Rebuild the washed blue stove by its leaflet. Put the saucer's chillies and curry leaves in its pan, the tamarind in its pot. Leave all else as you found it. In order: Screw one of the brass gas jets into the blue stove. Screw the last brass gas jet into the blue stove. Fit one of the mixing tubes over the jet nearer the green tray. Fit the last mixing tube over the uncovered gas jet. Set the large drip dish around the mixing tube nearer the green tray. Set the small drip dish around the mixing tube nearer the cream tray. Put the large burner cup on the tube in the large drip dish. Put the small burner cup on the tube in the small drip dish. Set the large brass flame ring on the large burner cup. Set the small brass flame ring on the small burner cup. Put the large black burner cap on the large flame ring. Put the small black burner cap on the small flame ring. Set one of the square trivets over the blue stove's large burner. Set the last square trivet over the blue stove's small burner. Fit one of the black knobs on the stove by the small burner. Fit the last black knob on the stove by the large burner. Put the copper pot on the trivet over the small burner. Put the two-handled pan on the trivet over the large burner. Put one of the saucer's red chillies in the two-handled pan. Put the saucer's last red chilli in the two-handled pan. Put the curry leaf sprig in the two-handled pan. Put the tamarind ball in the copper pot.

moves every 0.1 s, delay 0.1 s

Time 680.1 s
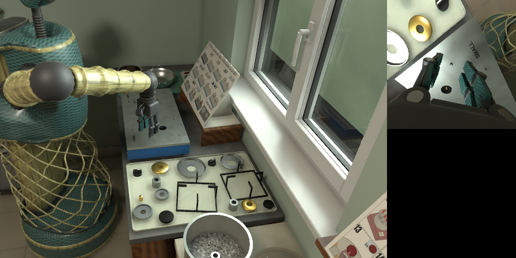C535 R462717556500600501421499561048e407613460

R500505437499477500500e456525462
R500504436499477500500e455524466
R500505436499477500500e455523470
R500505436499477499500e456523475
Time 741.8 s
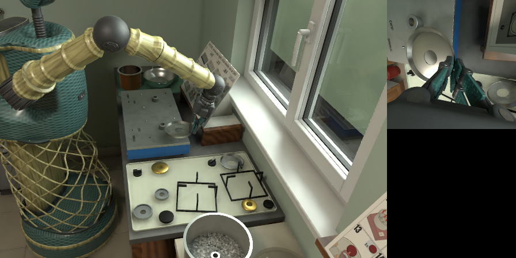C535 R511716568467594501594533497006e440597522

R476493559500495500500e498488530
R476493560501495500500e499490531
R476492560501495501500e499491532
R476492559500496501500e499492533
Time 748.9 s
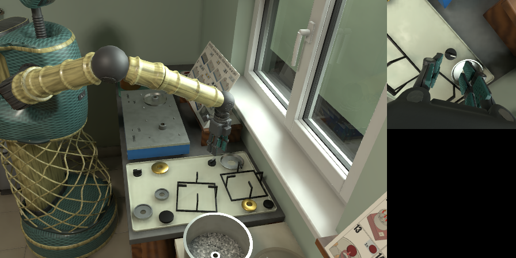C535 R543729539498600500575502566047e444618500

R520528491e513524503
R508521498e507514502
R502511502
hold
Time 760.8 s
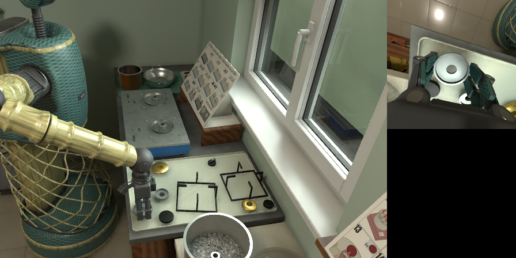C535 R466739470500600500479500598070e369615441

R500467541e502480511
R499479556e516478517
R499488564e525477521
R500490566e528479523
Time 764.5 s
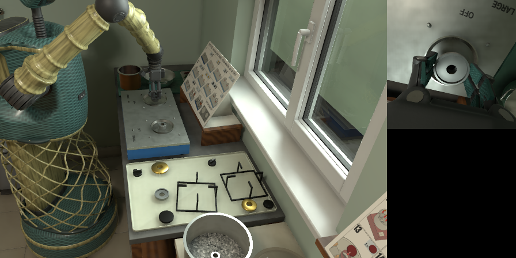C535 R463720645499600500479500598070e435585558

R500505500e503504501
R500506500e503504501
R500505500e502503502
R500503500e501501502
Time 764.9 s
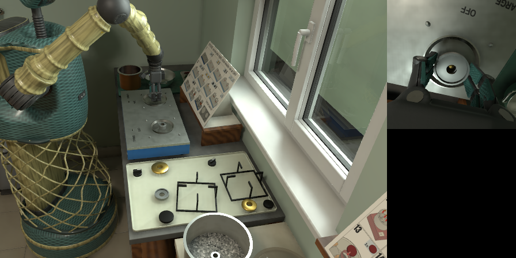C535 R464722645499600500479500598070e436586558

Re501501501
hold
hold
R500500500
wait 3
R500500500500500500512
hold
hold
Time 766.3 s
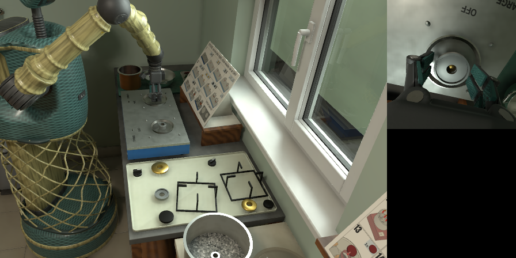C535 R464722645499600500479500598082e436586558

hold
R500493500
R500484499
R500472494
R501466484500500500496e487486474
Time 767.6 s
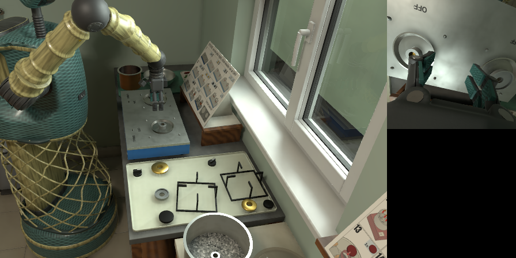C535 R469712599500600501479499598078e424581516

R508507438e484507454
R508507439e483508456
R508508439e481510457
R508508439e480511458
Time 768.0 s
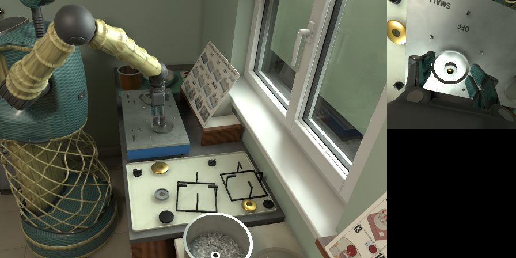C535 R472716573500600501479499598078e416586495

R508507439e479512459
R508507439e478512461
R508507438e476514462
R508506438e476515464
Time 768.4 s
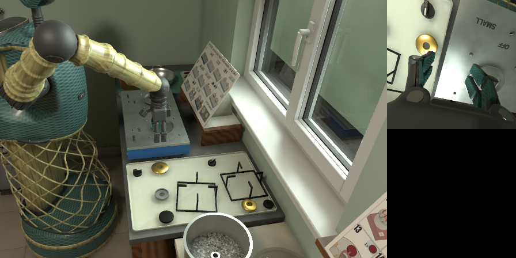C535 R475719547499600501479499598078e406592477

R508507438e476515466
R508507439e477516468
R508507438498500499500e477517470
R508507438e477517472
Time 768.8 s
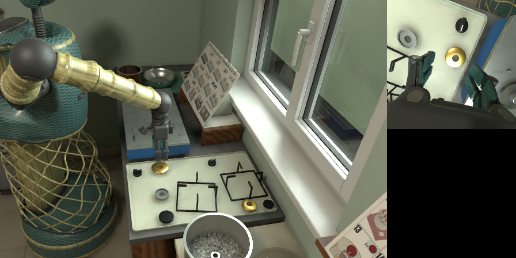C535 R478722524499600501479499598078e399597466

R508508438e479518475
R508511441e483518478
R507519453e492518484
R505528466e501518489
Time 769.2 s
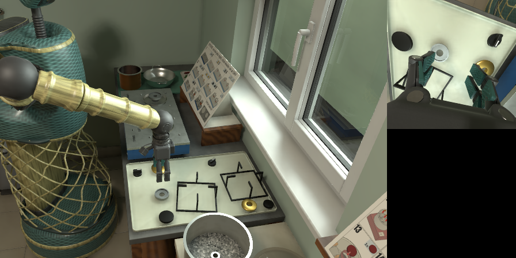C535 R481728496500600501479499598078e389608452

R503527482
R502521493
R501510500
hold
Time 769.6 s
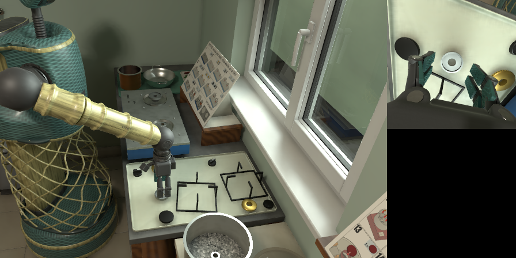C535 R482737491500600500479500598078e391612451

hold
hold
R499504500
R499508500
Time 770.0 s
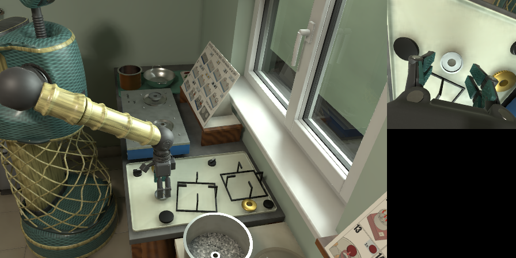C535 R482738491500600500479500598078e391612451

R499513500
R500516500
R500515500e506509498
R500511500
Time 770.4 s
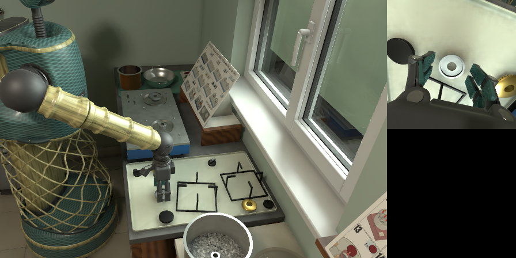C535 R482743491500600500479500598078e394614451

R499506500
R499502501
hold
R500499501500500500470
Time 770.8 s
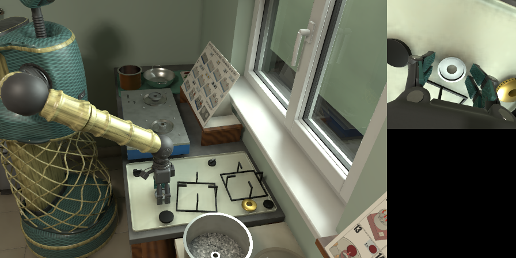C535 R482746491500600500479500598078e395616451

hold
hold
hold
hold
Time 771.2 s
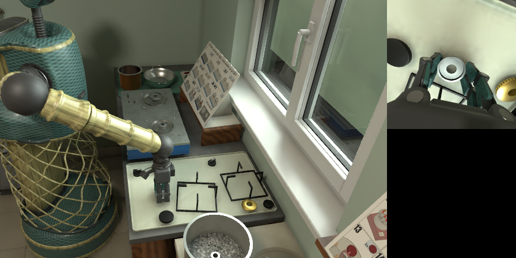C535 R482745491500600500479500598055e395616451

hold
R500491500
R500481502
R499467511
R499458522e490480507
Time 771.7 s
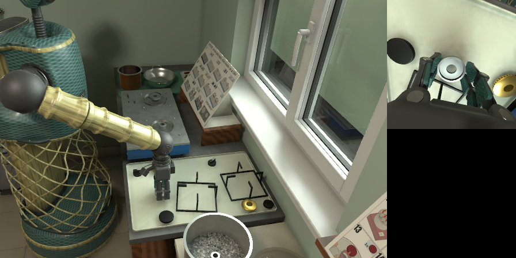C535 R482738493500600500479500598055e392612452

R498462539e500479513
R497472554e512478521
R498480560e519478526
R497482563e521480528
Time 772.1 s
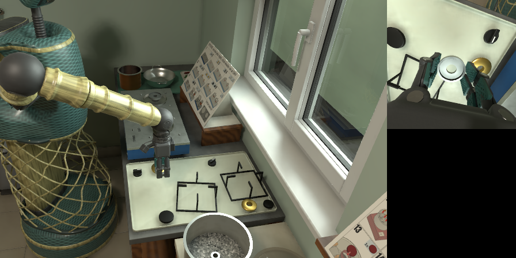C535 R481726510500600499479501598055e393604457

R496483562e520481529
R496483562e520481531
R497483562e520482533
R497482562e520482535
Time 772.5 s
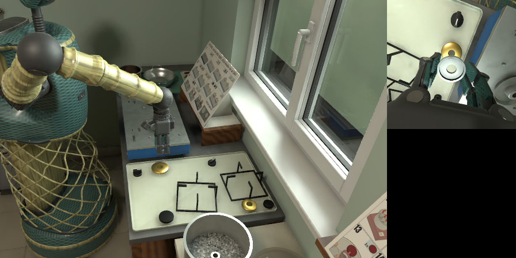C535 R479719536500600499479501598055e402595470

R497483562e520483536
R497483563e520484538
R497484562e519486538
R497487560e518488538
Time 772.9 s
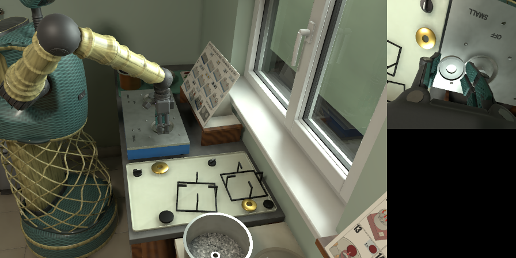C535 R478711562500600499479501598055e411587486

R497500549
R498514535
R500520519
R501519507
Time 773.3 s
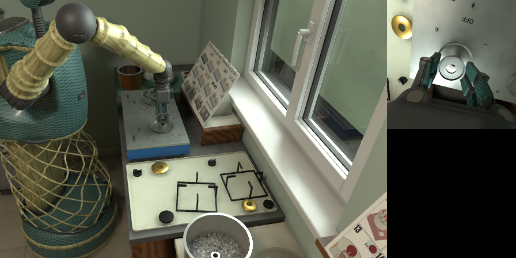C535 R477713581500600499479501598055e419584502

R500511501501500500500
hold
R500500500
hold
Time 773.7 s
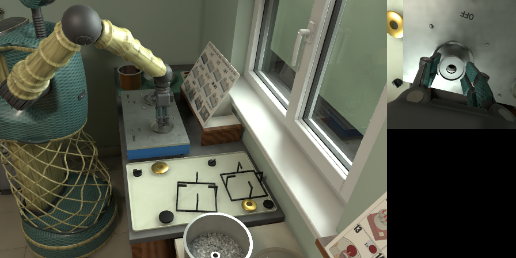C535 R477717581500600500479500598055e422585505

hold
R500501500
R500503501
R500504501
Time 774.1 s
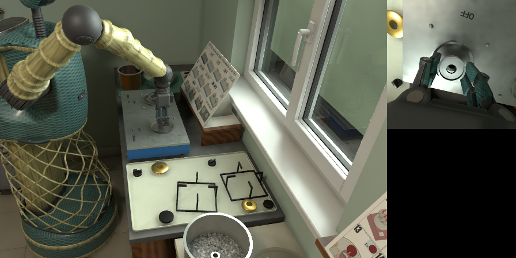C535 R477718581500600500479500598055e422585505

R500504501e504504498
R500504501e504504498
R500505500e503503500
R500505500e502502501
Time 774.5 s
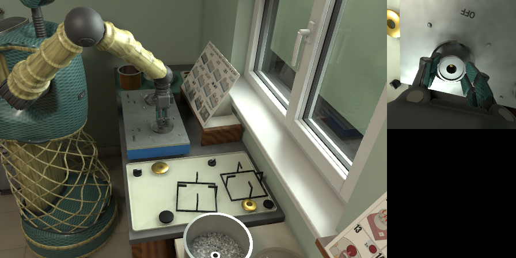C535 R477720582500600500479500598055e424587505

R500504501e502501501
R500503501e502501501
R500504500e501501501
R500500500
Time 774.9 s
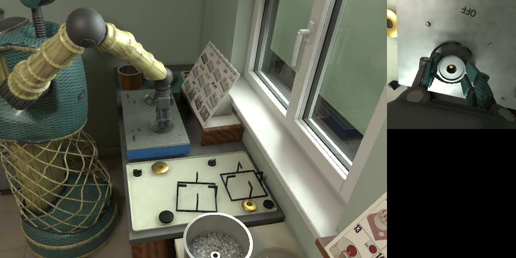C535 R477721582500600500479500598055e425588505

hold
hold
hold
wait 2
R499500500500500500512
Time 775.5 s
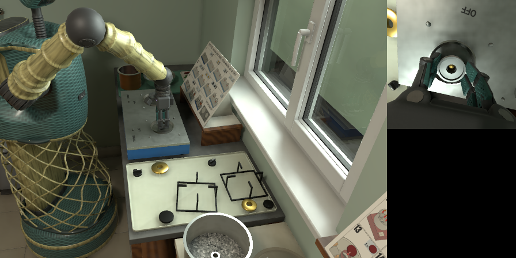C535 R477721582500600500479500598055e424587505

hold
hold
hold
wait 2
R500491500
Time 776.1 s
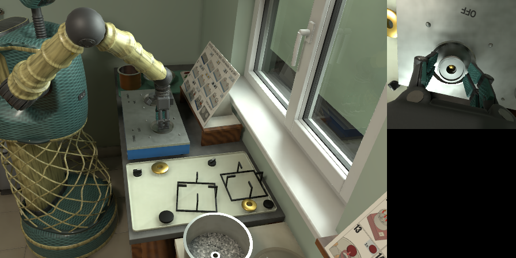C535 R477721582500600500479500598068e424587505

R500481499500501500500
R500471494500506500500e483489489
R500468486500512500526
R501479473501521500500
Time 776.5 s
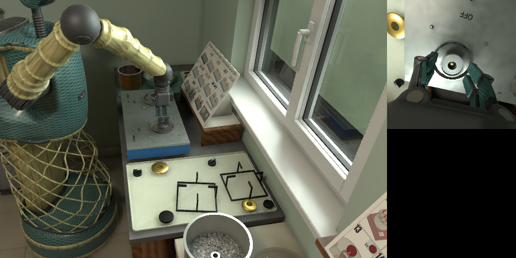C535 R477714581500600499483501599067e420584503

R500494463500528500500
R500505459500532501500e482491490
R501509459500533501500e486493491
R501511458500533500500e488494494
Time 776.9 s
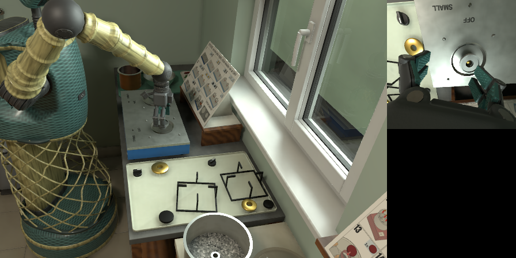C535 R477710567500600500521500598093e411579498

R501512458500533500500e488493498
R500513459499533500500e490494500
R501515459499532500500
R501522461500531500500
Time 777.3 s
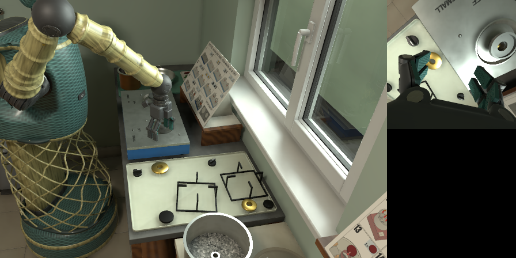C535 R477715549500600501565500576093e406577496

R501531465500528500500
R501538473499521500500e519508508
R501540482499514500500e523512508
R500533492499507500500e521512508
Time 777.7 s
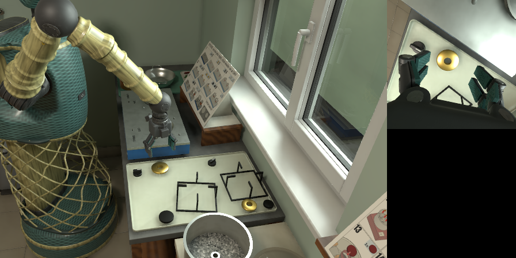C535 R477730533500600501591500542093e411580497

R499523497499503500500e516509507
R499511500e508504505
Re502500503
hold
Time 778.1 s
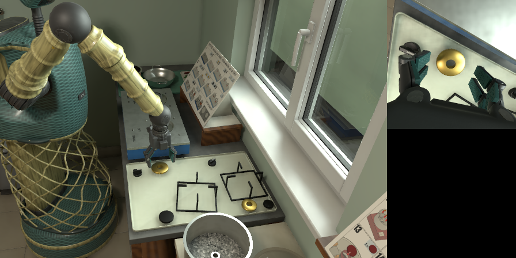C535 R477738531500600500593500537093e416582499

hold
R499508500
R499516499
R499519499
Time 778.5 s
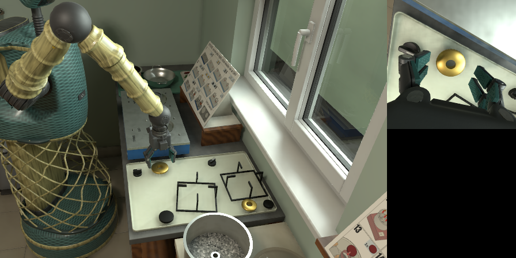C535 R477739531500600500593500538093e416583500

R500516500
R499510500
hold
hold
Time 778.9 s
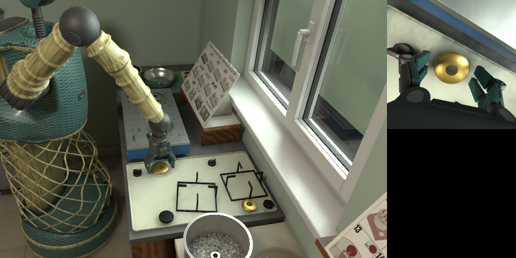C535 R477746531500600500593500538093e421586502

R500499500500500500470
hold
hold
hold
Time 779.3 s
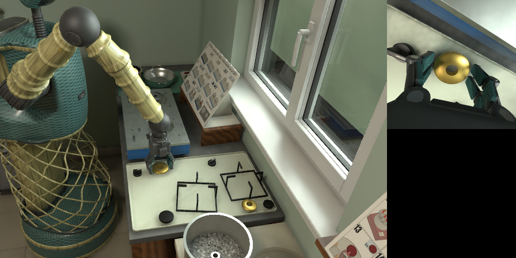C535 R477746531500600500593500538072e421586502

R500500501
hold
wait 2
Re498503492
Re496507482
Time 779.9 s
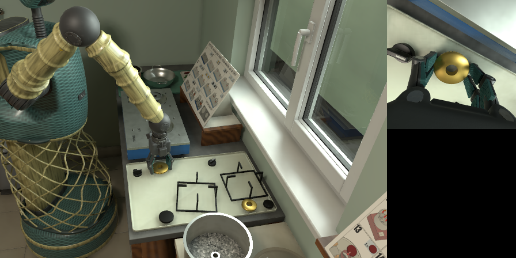C535 R477746531500600500593500538071e421586501

Re495510477
Re495511476
Re494513474
Re494514474
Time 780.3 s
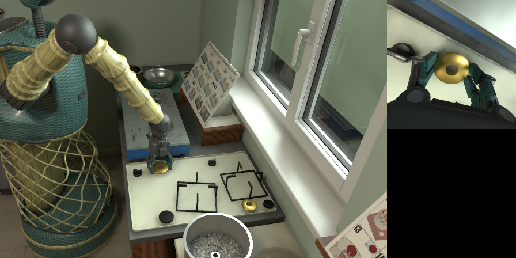C535 R477746531500600500593500538071e419591491

R500496500e492511477
R500488500e489501486
R500475502e484491492
R499458504e475482494
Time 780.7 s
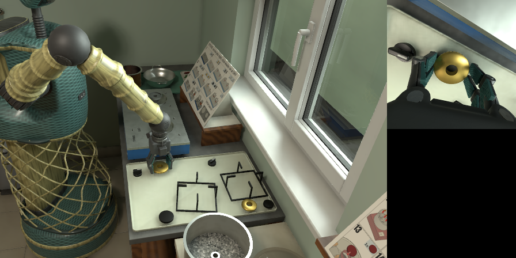C535 R477744531500600500593500538071e416594485

R499446510e470477496
R498442517e471475501
R497446527e477475508
R496452539e485476517
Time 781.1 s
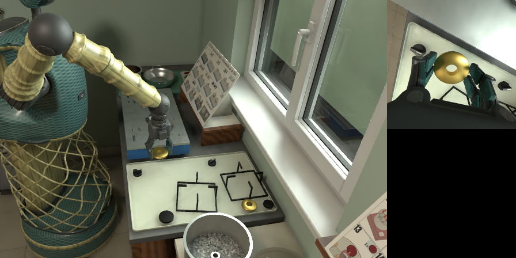C535 R476724535500600500593500538071e405585484

R494462549e495479525
R493472556e503482531
R493483560e510485535
R493491562501500500500e515487539
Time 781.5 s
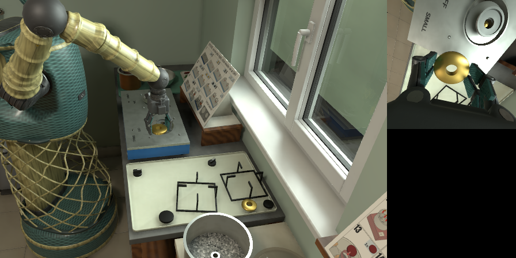C535 R474706557500600499593500538071e403574498

R493496562e517490541
R493498563e518492544
R492499564e518494545
R492499564e516496545
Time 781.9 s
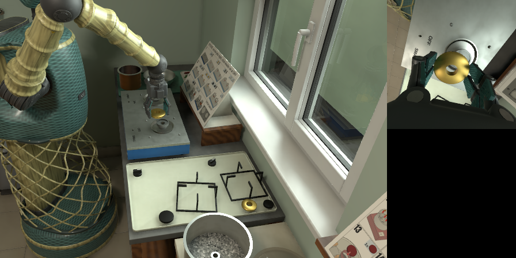C535 R471705580500600499593500538071e409570513

R493499563e515498546
R493499563e514499546
R493499564e513500547
R492499563e511502547
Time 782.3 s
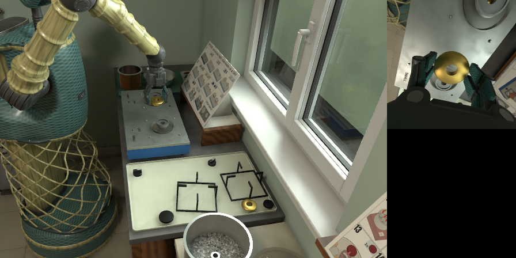C535 R467704610500600499593500537071e416568538

R492500562e510503546
R493502561e513508542
R494508553e515513535
R496518539501500501500e515514531
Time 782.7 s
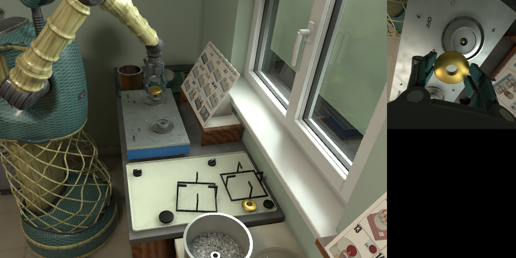C535 R464704633500600499593500537071e420570553

R497524524e513513525
R499523511
R500516503
R500507500
